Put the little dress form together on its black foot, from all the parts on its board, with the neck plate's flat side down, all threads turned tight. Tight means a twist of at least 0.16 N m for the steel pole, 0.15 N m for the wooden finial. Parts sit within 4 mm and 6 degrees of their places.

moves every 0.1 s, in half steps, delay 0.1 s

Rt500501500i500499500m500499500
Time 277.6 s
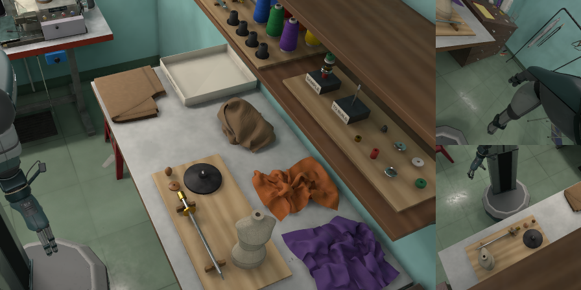C546 R394774419500600501559500419096t515488623i521606624m504606625e399644406

R506502504500496500500t500512501i500488501m500488500
R516504507500490502500t500511501i500487501
R533506515500482504500t500514501i500487501m500488500
R549510522500472506500t500513500i500488500m500488500
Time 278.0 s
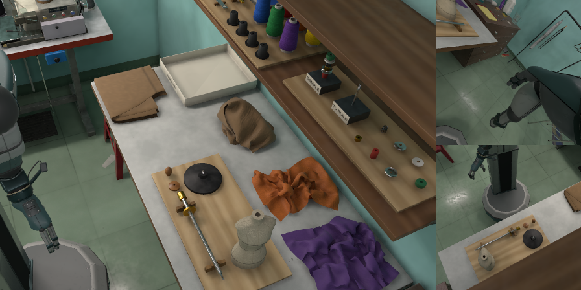C546 R396775420499600500563501422081t515498624i521594625m504596625e400644407

R561512528498466506500t500512500i500489500m500488500
R569514531498462508500t500512500i500490500m500488500
R575514533498462508500t500511500i500489500m500488500
R577514535498462508500t500510500i500488500m500488500
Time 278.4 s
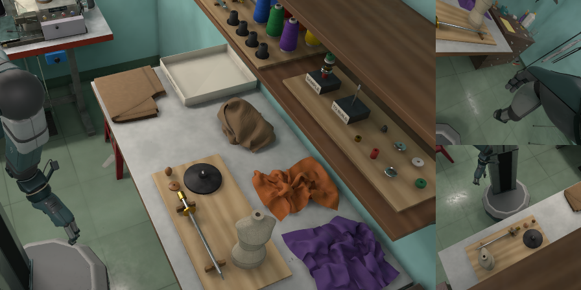C546 R408778426494600499580504440053t515513625i521581626m504582625e410642417

R579516537496462506500t500509500i500492500m500489500
R584518539496462508500t500508500i500494500m500495500
R588518541496462508500t500503500m500496500
R592518543496462508500t500500499m500499500
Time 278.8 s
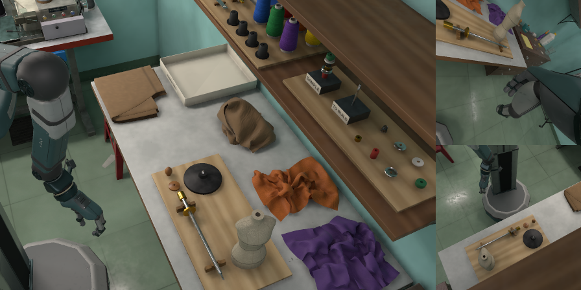C546 R424781432489599494593508463031t515523625i521570626m504570625e419641430

R594518547496462508500t500505499i500495499m500496499
R596520548496462508500t500501500i500499500m500499500
R600520550494462508500t500506499i500496499m500498499
R604522552494464508500t500499500i500502500m500501500
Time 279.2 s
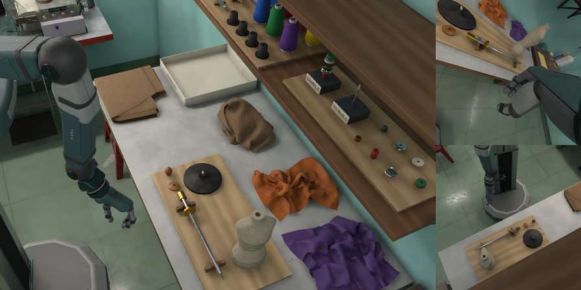C546 R443785441485598487599513489026t515526624i521567625m504568625e426641444

R608522552494464508500
R608522552494466508500t500498501
R606522552494468506500
R604522552494468506500
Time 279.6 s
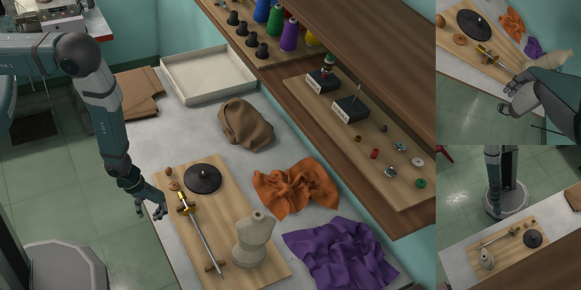C546 R465790451483596479597520514028t515525624i521568625m504568625e431645455

R604522554494468506500
R604522552494470506500
R602522550494474506500
R596520546494476504500
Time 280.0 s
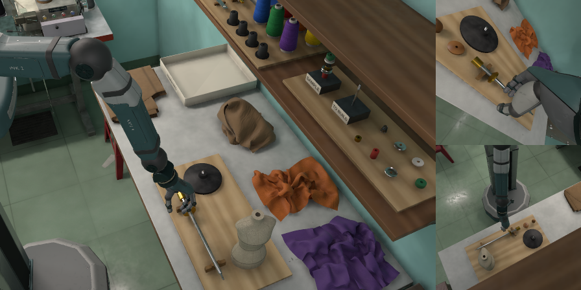C546 R486795460483594471591526533028t515525624i521568625m504568625e434655464

R580516539494480502500
R557510528496484502500
R533506517
hold
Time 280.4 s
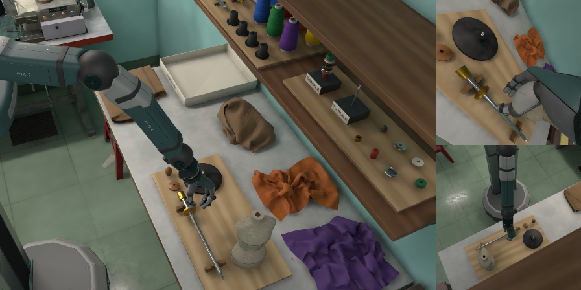C546 R501798467485593466585530544028t515525625i521568625m504568625e435667470

hold
hold
hold
R498516496
R496534490500502500500
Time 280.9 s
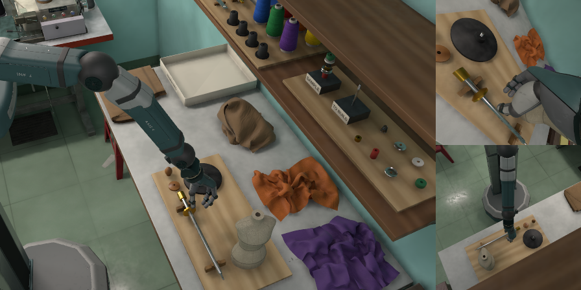C546 R502798468485593466585530544028t515525625i521568625m504568625e435668470

R491550484
R491552482500504500500
R489548482
R491538486500502498500
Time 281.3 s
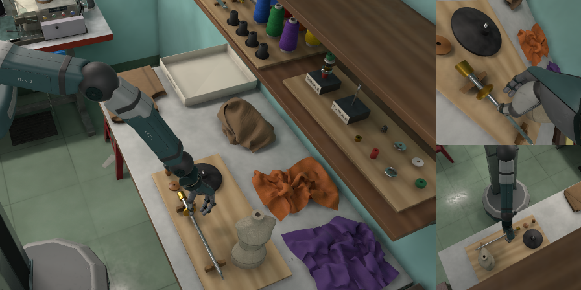C546 R500806465484593466585530543028t515525625i521568625m504568625e435676469

R494532488500502498500
R498526490
R498516494500502500500
hold
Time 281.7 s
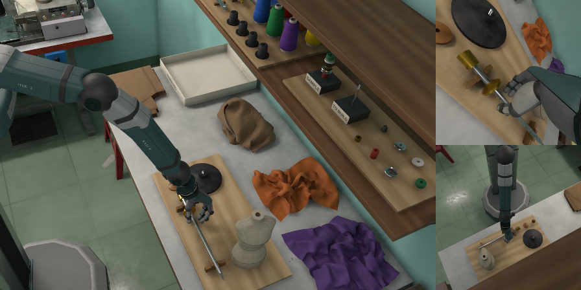C546 R499814462484593466586530541028t515525625i521568625m504568625e434683467

hold
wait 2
Rt500506500i500495500m500496500
hold
Rt500506500i500495500m500496500
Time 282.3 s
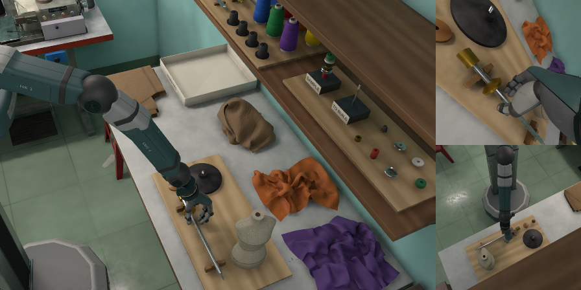C546 R499814462484593467586529541026t515526625i521567625m504568625e433684467

Rt500505500i500495500m500496500
Rt500505500i500495500m500496500
Rt500500499i500495500m500496500
Rt500499500i500495500m500496500
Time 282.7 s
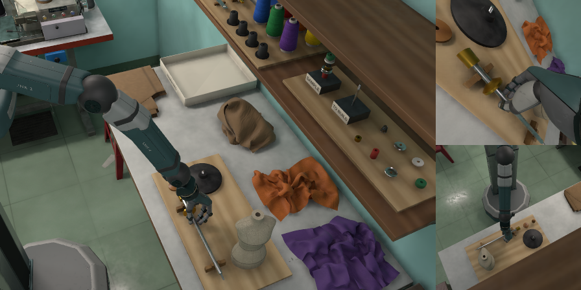C546 R499814462484593467586530541014t515533625i521561625m504562625e433684467

Ri500495500m500496500
Ri500500499m500495500
Ri500501499m500495500
Rt500502500i500499500m500501500
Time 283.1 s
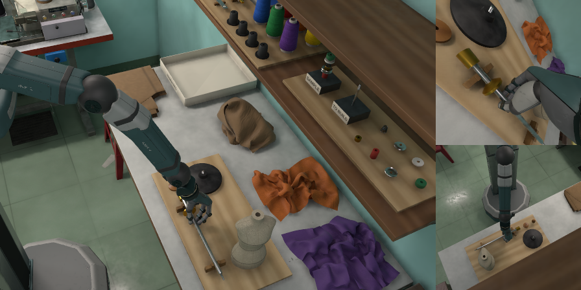C546 R499814462484593467586529541011t515531625i521557626m504558625e433684467

Rt501510497i500493498m500498498
Rt502518494i499488496m500496497
Rt502522492i499485495m500493497
R500492500
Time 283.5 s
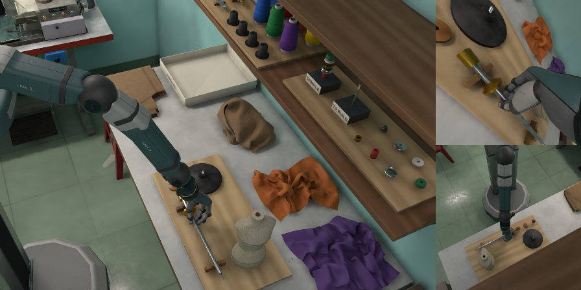C546 R499814462484593467586530541008t515533624i521556625m504557625e433684467

R500478500i499486494
R500458500t502519493m501493497
R500438500
R500434500
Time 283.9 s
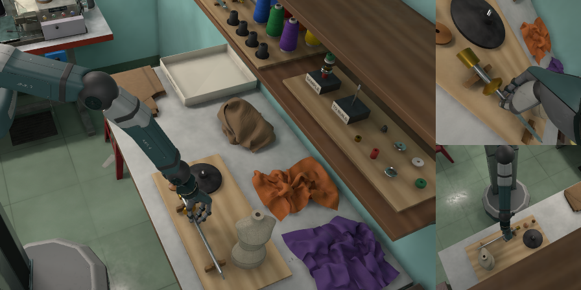C546 R499810462484593466586529541007t515534624i522556625m504557625e434679467

R502444500
R502462500
R500482498
hold
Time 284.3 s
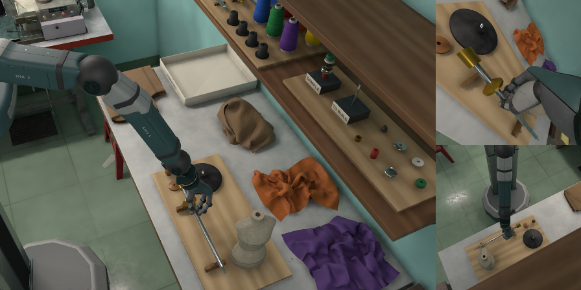C546 R499800462484593467586529541007t515534624i522556625m505557625e435668467

hold
R500498500
hold
hold
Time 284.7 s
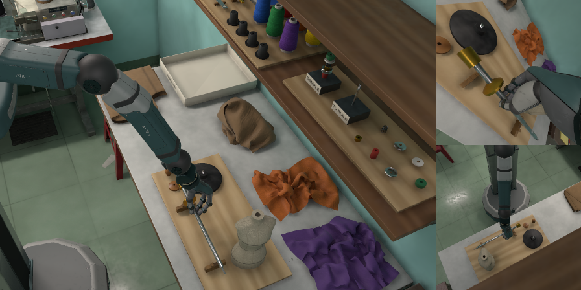C546 R499799462484593467586530541007t515534624i522556625m505557625e435668467

R496496504498496496500
R490492508498492492500
R483490515496488488500
R477488521493484484500
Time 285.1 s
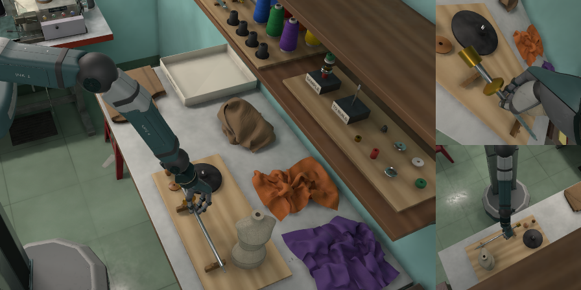C546 R498799463487593465586528543007t515534624i522556625m505557625e435666468

R471484525491478478500
R467482529489476474500
R463484531487474472500
R463484531487474472500
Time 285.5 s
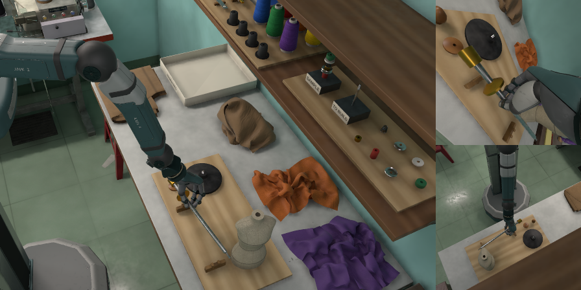C546 R494796468506591459583518553007t515534624i522556625m505557625e435660471

R463484531487476472500
R465484529487476470500
R465486529485476471500
R465486531485478471500
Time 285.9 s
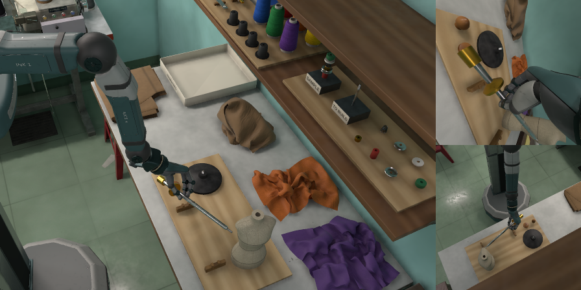C546 R487793474532583454575508566007t515534624i522556625m505557625e435658476

R467486531485478471500
R471486531485478471500
R479486531485480471500
R485486533485480469500
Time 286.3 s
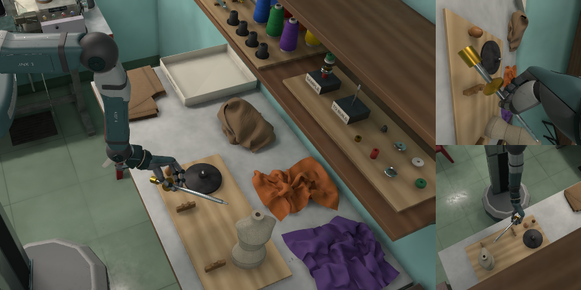C546 R481789480555569453564501577007t515534624i522556625m505557625e435662481

R493488534485482469500
R501488536483482469500
R511486536483484467500
R517486537483484467500
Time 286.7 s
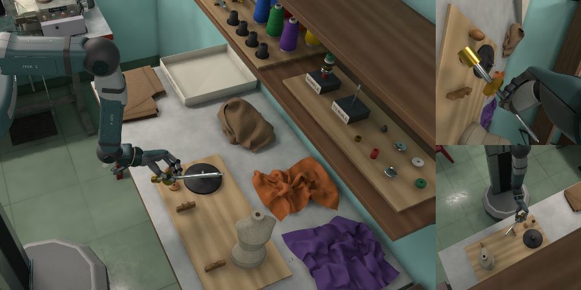C546 R481786487575549455553497585007t515534624i522556625m505557625e434669486

R525486539485486467500
R532488541485488467500
R536488543485488465500
R536486543485490465500
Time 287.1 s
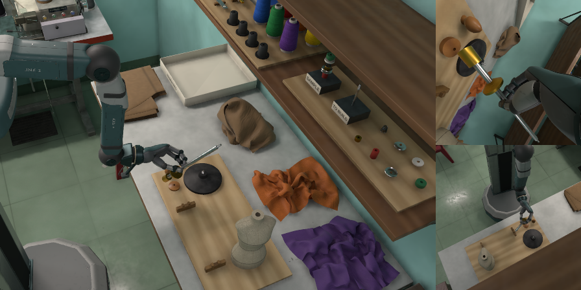C546 R486783495588525459543496590007t516534624i522556625m505556625e432678491

R538486543485492465500
R540486545485492463500
R538488545485494463500
R538488543487496464500
